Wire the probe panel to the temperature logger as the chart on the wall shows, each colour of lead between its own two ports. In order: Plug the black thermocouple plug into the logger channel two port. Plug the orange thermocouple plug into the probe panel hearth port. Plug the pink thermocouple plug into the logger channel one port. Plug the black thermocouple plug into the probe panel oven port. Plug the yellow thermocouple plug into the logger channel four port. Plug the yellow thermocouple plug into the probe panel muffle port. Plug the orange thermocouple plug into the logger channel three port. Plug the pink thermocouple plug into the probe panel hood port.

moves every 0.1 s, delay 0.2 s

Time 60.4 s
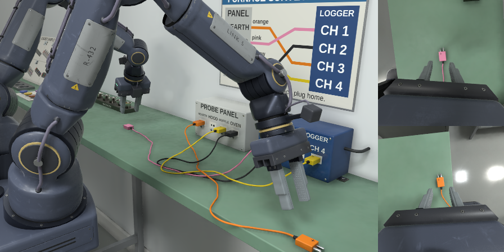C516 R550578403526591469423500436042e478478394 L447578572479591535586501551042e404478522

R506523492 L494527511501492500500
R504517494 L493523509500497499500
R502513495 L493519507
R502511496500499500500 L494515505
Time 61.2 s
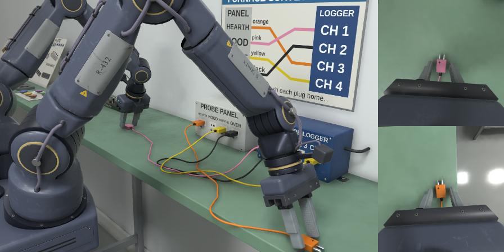C516 R554594398527591470426500432042e487484395 L444594579474591531577500564042e413486527

R499499500500500500460 L499499500500500500460
R499499500500500500460 L499499500500500500460
R499499500500500499464
hold
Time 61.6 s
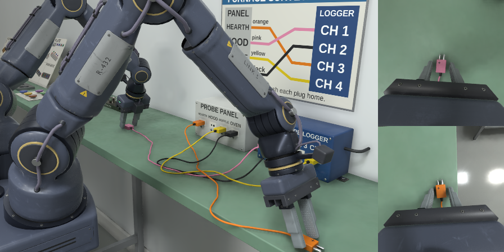C516 R554594398527591470426500432029e487484395 L445594579474591531577500564042e413487527

L499500500500500500469
hold
hold
hold
hold
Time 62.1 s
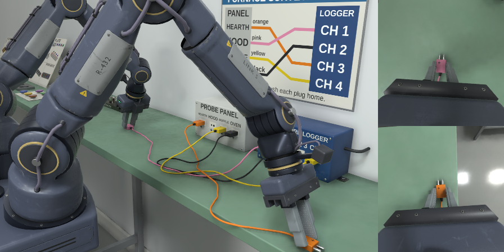C516 R554594398528591470426500432024e487484395 L445593579474591531577500564023e413487527

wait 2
R499489503500498500500 L501490498500502500500
R499478507500494500500 L504480496500505500500
R500471515501488500500 L510473491500511499500
R500471522500483500500 L515472486500516500500
R501475527500481500500 L521474483500518500500
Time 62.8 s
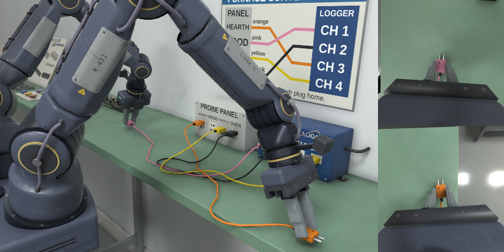C516 R555587402530591473433500426024e482481394 L447587577477591533582500557023e410483525

R501479531500480500500 L523479481500518500500
R501485533500480500500 L524485480500519500500
R500488536500480500500 L526490477500519500500
R500493537501480500500 L527494476500519500500
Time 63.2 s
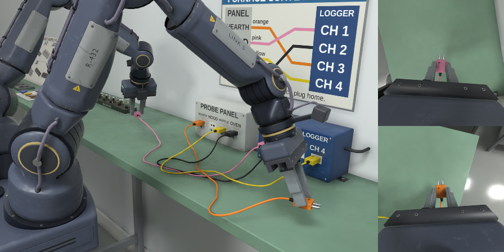C516 R555578414537591482456500410024e478478394 L457578570486591538594500533023e406479520

R501496539501480500500 L529497475500519500500
R500498540500480500500 L530498474500519499500e505502496
R500498540500480500500 L530498474500519499500e506503497
R499497540500479499500 L529498474500519500500e507503497
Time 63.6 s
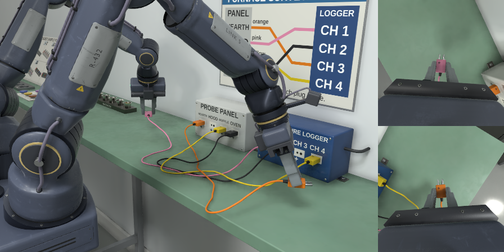C516 R556577428540591492480500402024e479479395 L467577561495591541599500510023e407479518

R499497540501479499500e512507502 L530498473500519500500
R499497541501480500500 L530498474500519499500
R500498540500480500500 L530498473500519499500
R500498539500480500500 L529498474500519500500
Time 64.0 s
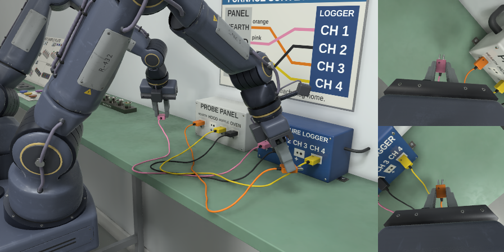C516 R556576446541591506513501401024e484482396 L482576549508591540598500479023e411480516

R500499538500480500500 L529498474500519500500
R503501535501481500500 L529499474500519500500
R506505531501481499500 L529500476500519499500
R511508524500483499500 L527502484500518499500
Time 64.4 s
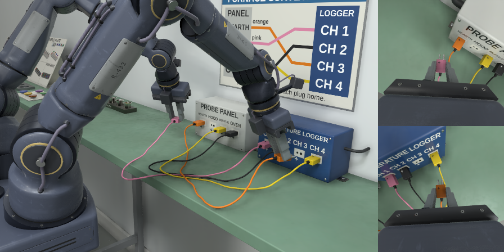C516 R557576461538591516537500407024e488484399 L493576539518591537590500457023e414481515

R513510521500484500500 L525504491500517500500
R512510517500487500500 L523509500500517500500
R509507511500491500500 L520511506500515500500
R505503506500494499500 L516510509500512499500
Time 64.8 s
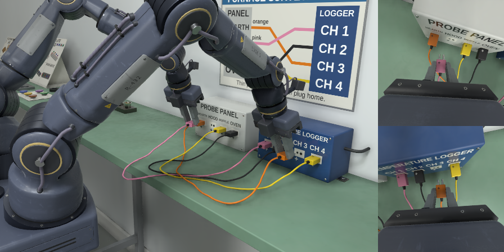C516 R562580471533591524559501419024e497492401 L504577533526591531576501435023e419485515

L512508508499509499500
L506504505
L501501502500502500500
hold
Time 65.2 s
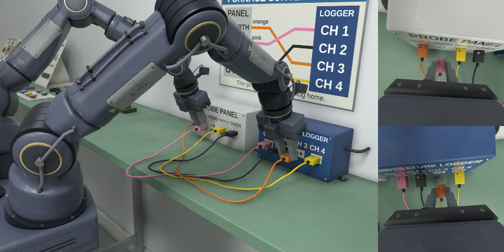C516 R564581473531591527564500423024e500496401 L511582536531591526564500423023e423491521

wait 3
L498499500
hold
hold
L498499501
hold
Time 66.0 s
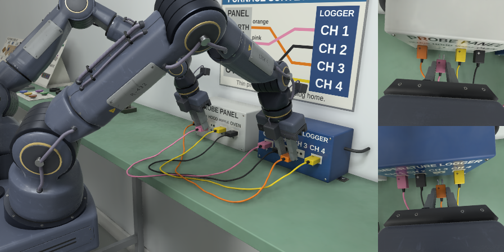C516 R564581473531591527564500423024e500496401 L511581536532591526564500423023e423491521

L498499500
hold
R501499503 L501499502
R505499507 L506498506
R508500509 L509499509
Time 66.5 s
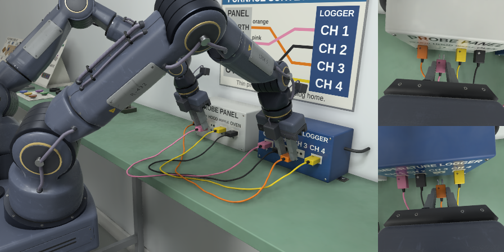C516 R564581473531591527564500423024e500496401 L511581536532591526564500423023e423491521

R508500508e508510505 L508499508
R506499507 L506499507
R506498506 L506499506
R507499508501500499500 L508499508501499498500
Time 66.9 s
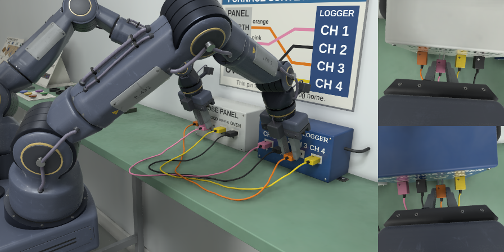C516 R567582476531591527564500423024e503499404 L515581539531591526564500423023e426494522

R509499509502500497500 L509499509
R508499508 L508499508502500498500
hold
R503499504 L503499504501500498500
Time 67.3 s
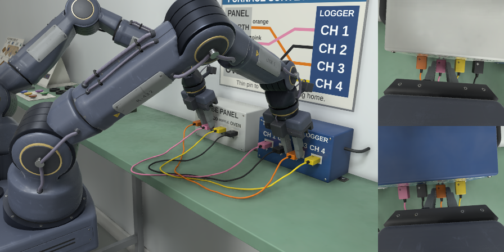C516 R569582478532591527564500423024e504501405 L517581541531591526565500424023e427496523

R498499500501500500500 L498499500500500499500
R497498499500500500500 L497499499499500500500
hold
hold
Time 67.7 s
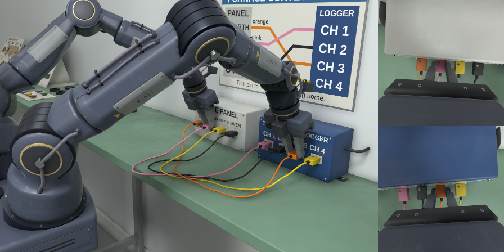C516 R570582478532591527564500423024e504500406 L517581541531591526564500423023e427496523

hold
R497499500500500500514 L497499499500500500514
hold
hold
hold
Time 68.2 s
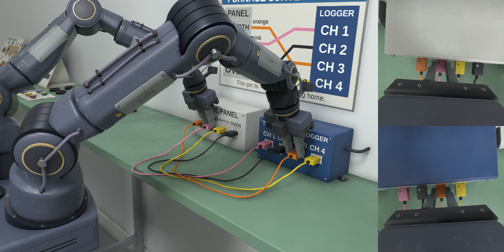C516 R570582478532591527564500423024e504500406 L517581541531591526564500423023e427496523

hold
hold
R499497499 L499498500
R495488497 L495488498
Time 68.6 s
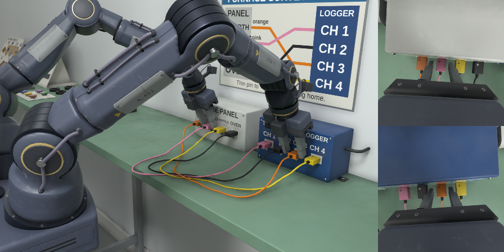C516 R569582478532591527564500423038e504500406 L517581541531591526564500423037e427495523

R491476493 L491476494
R486462489 L486462489
R482452486500500500540 L483452486500500500540
R480447486500500500540e476478484 L481447485500500500540e474478496
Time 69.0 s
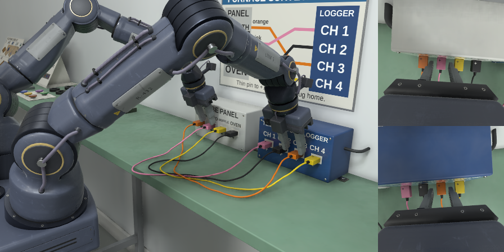C516 R568577477532591527564500423038e502497404 L516577540531591526564500423037e424493522

R481449486500500500540 L481450486500500500540
R485460489500500501540 L485461489500500500540
R489471492500500501540 L489472492500500500540
R495486496500500500540 L494485497500500500540
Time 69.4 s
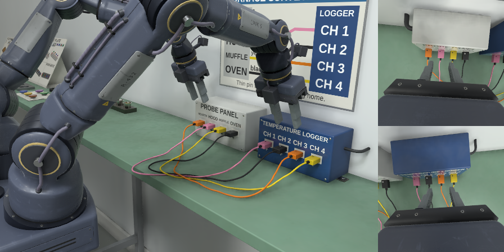C516 R560555470532591527564500423058e489486396 L508554534532591526564500423053e412482519

R498494499500500500532 L498494499500500500535
L499499500
hold
hold
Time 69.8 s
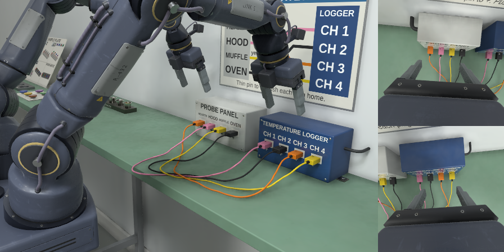C516 R559550469531591527564501423090e487485396 L506549532531591526564500423109e410481519

hold
R498499500
hold
hold
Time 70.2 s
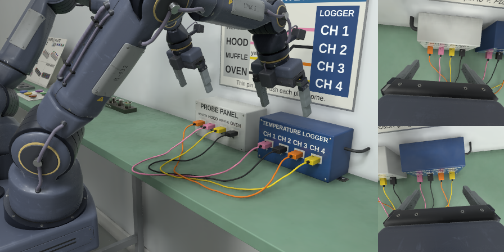C516 R559550469531591527564501423110e487485396 L506549532531591526564500423109e410481519

hold
hold
hold
hold
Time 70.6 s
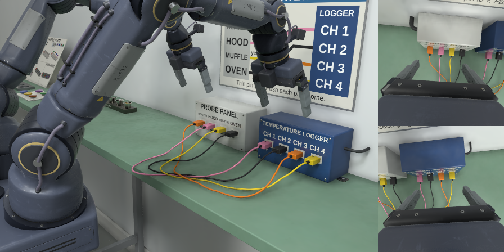C516 R559550469531591527564501423110e487485396 L506549532531591526564500423109e410481519

hold
hold
hold
hold
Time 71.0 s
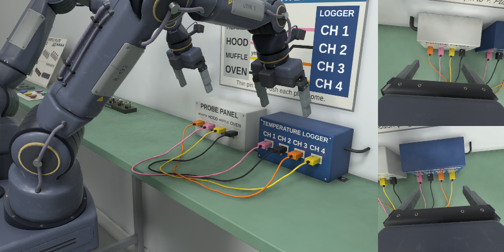C516 R559550469531591527564501423110e487485396 L506549532531591526564500423109e410481519

done
